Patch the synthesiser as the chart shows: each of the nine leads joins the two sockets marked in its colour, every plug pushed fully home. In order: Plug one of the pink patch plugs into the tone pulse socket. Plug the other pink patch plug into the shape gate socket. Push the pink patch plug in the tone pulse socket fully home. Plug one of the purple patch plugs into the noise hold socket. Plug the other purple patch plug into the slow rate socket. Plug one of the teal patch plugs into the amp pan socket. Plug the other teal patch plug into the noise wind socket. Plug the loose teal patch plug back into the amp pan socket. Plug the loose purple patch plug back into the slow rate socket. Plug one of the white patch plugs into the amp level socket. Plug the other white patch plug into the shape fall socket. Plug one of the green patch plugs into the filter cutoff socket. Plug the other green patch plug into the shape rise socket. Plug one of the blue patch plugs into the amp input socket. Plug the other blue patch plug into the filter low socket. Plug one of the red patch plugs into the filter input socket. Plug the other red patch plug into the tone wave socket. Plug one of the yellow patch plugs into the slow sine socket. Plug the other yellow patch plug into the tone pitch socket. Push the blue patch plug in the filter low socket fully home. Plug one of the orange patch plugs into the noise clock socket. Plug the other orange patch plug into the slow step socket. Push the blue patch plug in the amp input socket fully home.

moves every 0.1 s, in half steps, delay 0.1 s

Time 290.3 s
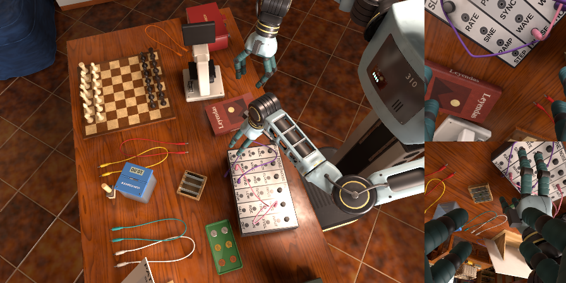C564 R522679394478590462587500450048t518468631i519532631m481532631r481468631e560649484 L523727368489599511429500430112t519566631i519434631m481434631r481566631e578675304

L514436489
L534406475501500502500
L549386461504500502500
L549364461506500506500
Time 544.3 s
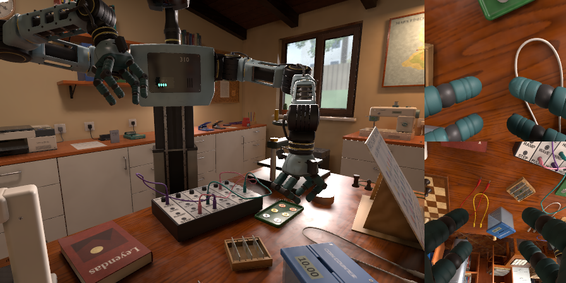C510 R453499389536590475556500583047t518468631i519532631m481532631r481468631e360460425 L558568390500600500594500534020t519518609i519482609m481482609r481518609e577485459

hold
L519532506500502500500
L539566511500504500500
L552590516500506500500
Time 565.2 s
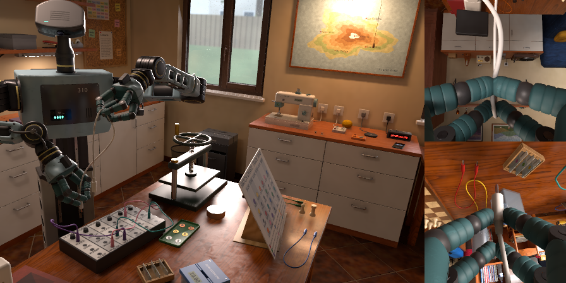C518 R413619471561576481544487589005t518492631i519513631m481505630r481495630e306566465 L435556461462550422590500456000t519504610i519493610m481494629r481507629e485554571

B498496517
R499498504 B497493530
B495490541
B494486551
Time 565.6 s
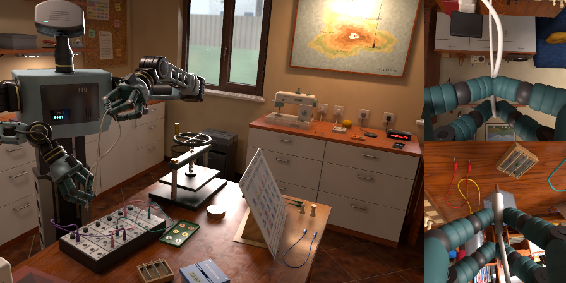C518 R418619474563576484538487591005t518492631i519513631m481505630r481495630e309566462 L440556466466550420592500461000t519504610i519493610m481494629r481507629e483554576

B493484560
B493482567
B492481573
B492480577
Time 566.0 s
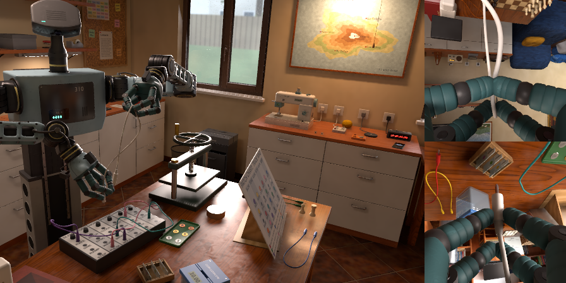C518 R428619484564576496521487597005t518492631i519513631m481505630r481495630e323566453 L452556480482550415598500479000t519504610i519493610m481494629r481507629e475554595

B491480579
B491480579
B492480577
Ri501475487 B493481573
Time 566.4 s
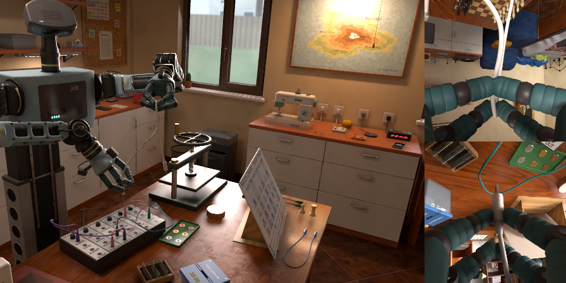C518 R439619500563576511498487599005t518492631i519513631m481505630r481495630e344566446 L463556502502550413600500502000t519504610i519493610m481494629r481507629e459554619

Ri501475487 B493483566
Ri501475487 B493485558
Ri501475487 B494487549
Ri501475487 B496490539
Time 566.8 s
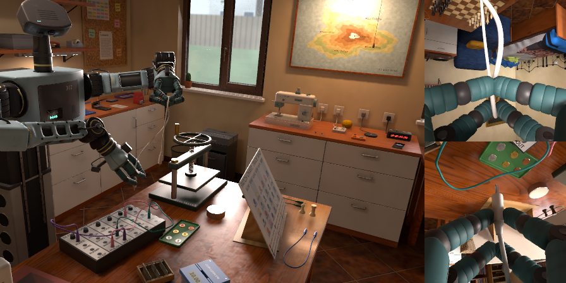C518 R445619514560576523480487597005t518492631i519513631m481505630r481495630e363566443 L468556520518550415598500521000t519504610i519493610m481494629r481507629e441554635

Ri501475487 B497494527
Ri501475487 B498497514
Ri501475487
Rt500513494i501475487
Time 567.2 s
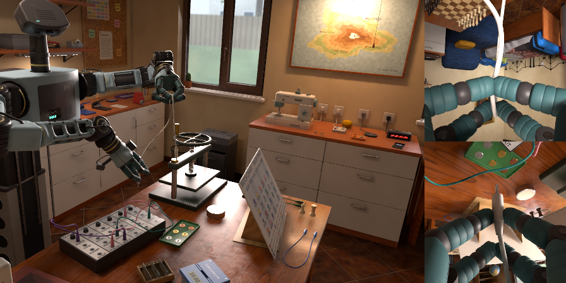C518 R447619519559576527473487595005t518492631i519513631m481505630r481495630e371566443 L469556527524550417596500527000t519504610i519493610m481494629r481507629e433554641

Ri501474487
Ri501474486
hold
hold
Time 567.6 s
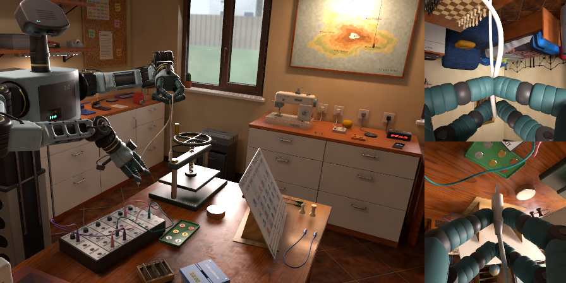C518 R447619519559576527473487595005t518492631i519513631m481505630r481495630e371566443 L469556527524550417596500527000t519504610i519493610m481494629r481507629e433554641

hold
hold
hold
hold
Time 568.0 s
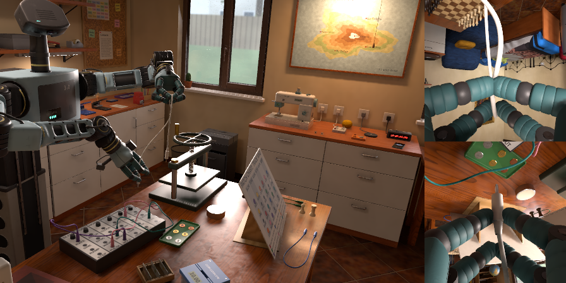C518 R447619519559576527473487595005t518492631i519513631m481505630r481495630e371566443 L469556527524550417596500527000t519504610i519493610m481494629r481507629e433554641

hold
hold
hold
hold
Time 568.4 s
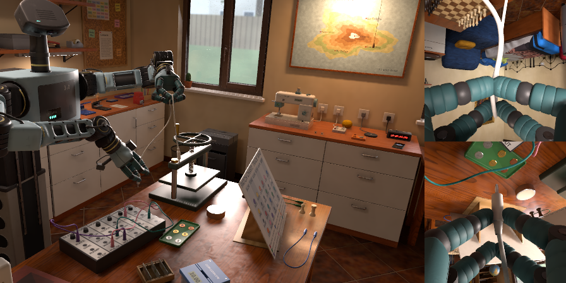C518 R447619519559576527473487595005t518492631i519513631m481505630r481495630e371566443 L469556527524550417596500527000t519504610i519493610m481494629r481507629e433554641

hold
hold
R495516532496508499500 L467512528
R492534564494518498500 L439526553
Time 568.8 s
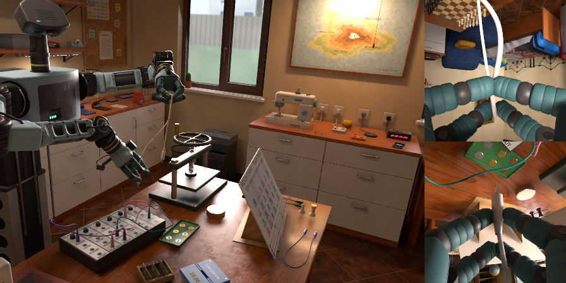C518 R447619519559576527473487596005t518492631i519513631m481505630r481495630e371566443 L469556527524550417596500527000t519504610i519493610m481494629r481507629e433554641

R489546590493524496500 L416536576
R488550601491528493500 L407538584
R487550602491528493500 L405540583
R487552596491528493500 L407542579
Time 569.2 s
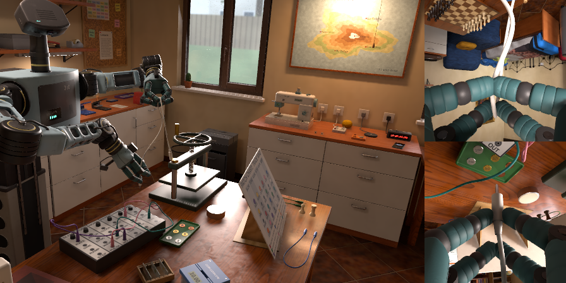C518 R445627533563576515486492599005t518492631i519513631m481505630r481495630e383572452 L456562539524549417596500528000t519504610i519493610m481494629r481507629e427556654

R486554585493524494500 L416548568
R488560570495520496500e548548595 L430556555
R491572545497512497500e526542568 L453568534
R494582521 L474580518
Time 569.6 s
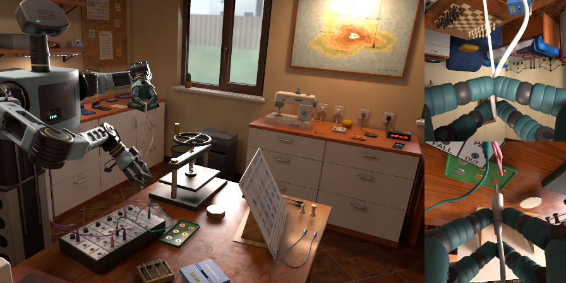C518 R444637547566575503500496600005t518492631i519513631m481505630r481495630e395581469 L443570550524549416596500528000t519504610i519494610m481494629r481507629e415559668

R496588505 L489586503
R496588499500500500500 L494588498
R495582496 L496580499e493520504
R494570498 L496570501e495514503
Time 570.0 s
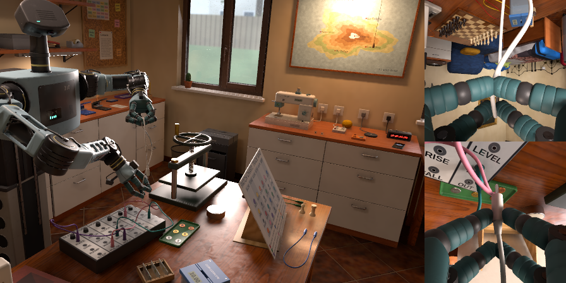C518 R444651549567575502501497600005t518492631i519513631m481505630r481495630e395588475 L442585551524550416596500527000t519504610i519494610m481494629r481507629e411564671

R494552500 L496552501
R494536498 L496536499
R494518498 L497520497
R497508497 L497508497
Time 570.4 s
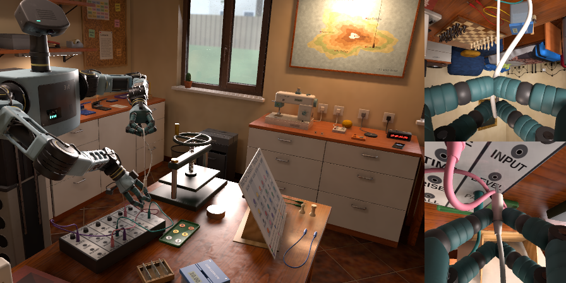C518 R443660549566575502501497600005t518492631i519513631m481505630r481495630e394593477 L441594552523550416596500527000t519504610i519494610m481494629r481507629e410566672

hold
hold
hold
hold
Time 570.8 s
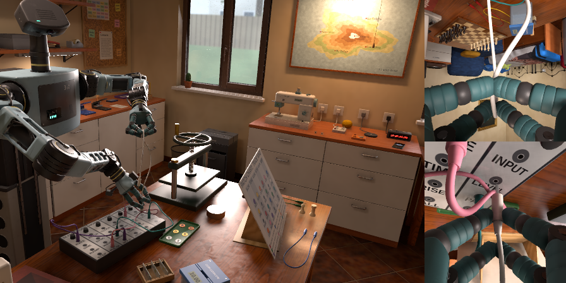C518 R443661549566575502501497600005t518492631i519513631m481505630r481495630e394593477 L441594552524550417596500527000t519504610i519494610m481494629r481507629e411566672

hold
R499498496 L497498497
hold
hold
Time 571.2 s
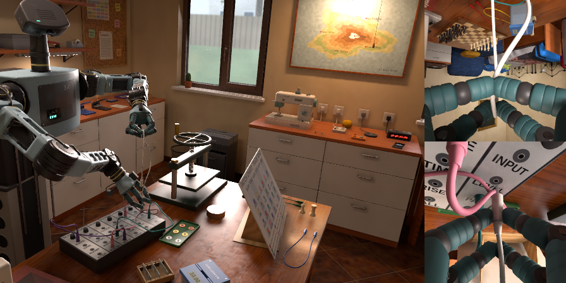C518 R443661548566575502501497600005t518492631i519513631m481505630r481495630e394593477 L441594552524550417596500527000t519504610i519494610m481494629r481507629e411566672

hold
hold
hold
hold
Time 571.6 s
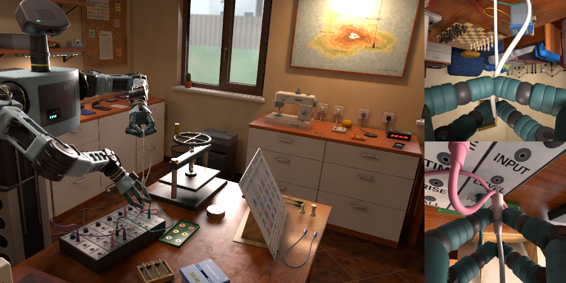C518 R443661548566575502501497600005t518492631i519513631m481505630r481495630e394593477 L441594552524550417596500527000t519504610i519494610m481494629r481507629e411566672

hold
hold
hold
hold
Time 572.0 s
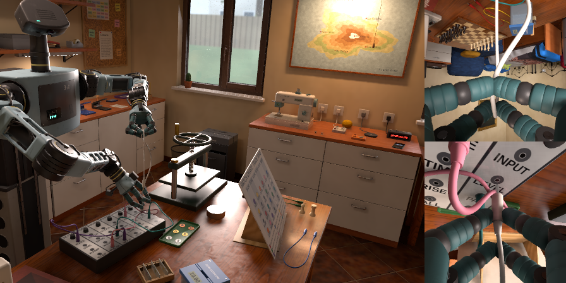C518 R443661548566575502501497600005t518492631i519513631m481505630r481495630e394593477 L441594552523550417596500527000t519504610i519494610m481494629r481507629e411566672

hold
hold
hold
hold
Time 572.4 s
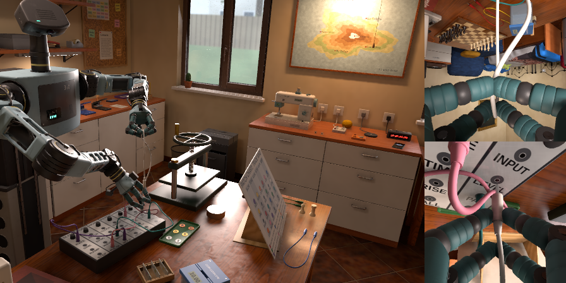C518 R443661548566575502501497600005t518492631i519513631m481505630r481495630e394593477 L441594552523550417596500527000t519504610i519494610m481494629r481507629e411566672

hold
R490498514498498499500
R482496526494496498500
R483498524
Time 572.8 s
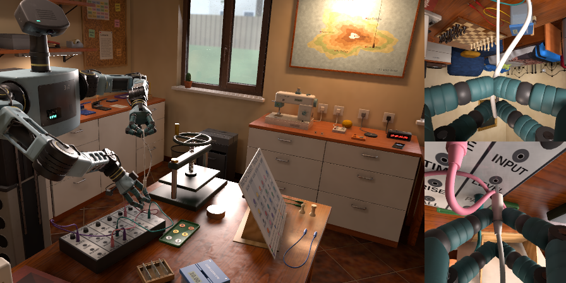C518 R443661549566575502500498600005t518492631i519513631m481505630r481495630e394593477 L441594551524550417596500527000t519504610i519494610m481494629r481507629e411566672

R490500514498496499500
R500502492
R509500477t501516492i500476488
R509498476500500500500
